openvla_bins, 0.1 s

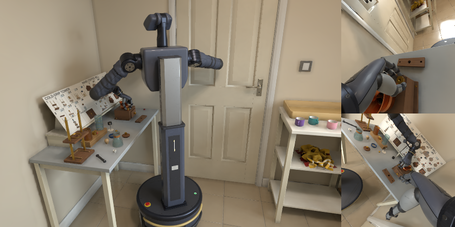R -30 -231 1956, 2 93 36, -99 7 -10, 96, tips 15 -12 123, 21 106 124, 4 106 125, -13 107 122, -28 104 102. L -366 -48 2009, 3 94 33, -94 13 -30, 18, tips 22 -28 124, 21 -63 125, 1 -58 125, -10 -42 62, -21 -41 56. Base. Camera 1541, -3 -93 -36

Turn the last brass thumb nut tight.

128 128 128 128 128 128 255 128 128 128 128 128 128 128 128 128 128 128 128 128 128 128 128 128 128 128 128 128 2 126 129 128 128 130 128 128 126 129 128 128 128 128 128 128 128 128 128
